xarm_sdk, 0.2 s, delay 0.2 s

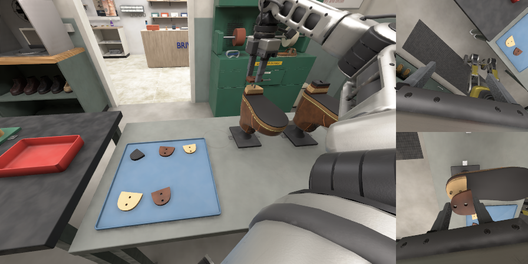R 408 -547 1066, 0 1 -100, -93 36 0, 46. L 313 323 1198, 0 0 -100, 0 -100 0, 110. Base. Head -38 40. Camera 107 -52 1247, 61 -47 -64, -61 -79 0
right.set_servo_cartesian([407.8, -547.2, 1066.0, 180.0, 0.5, -111.1])
right.set_gripper_position(358)
left.set_servo_cartesian([312.8, 323.3, 1198.5, 180.0, 0.0, 0.0])
left.set_gripper_position(850)
base.move(0.0, 0.0, 0.0)
head.move(-37.7, 39.8)

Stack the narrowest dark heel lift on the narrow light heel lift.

right.set_servo_cartesian([409.2, -565.9, 1055.3, 180.3, 0.0, -120.6])
right.set_gripper_position(283)
left.set_servo_cartesian([313.0, 323.4, 1198.3, 180.0, 0.0, 0.0])
base.move(-0.2, 0.0, 0.0)
head.move(-37.7, 39.7)
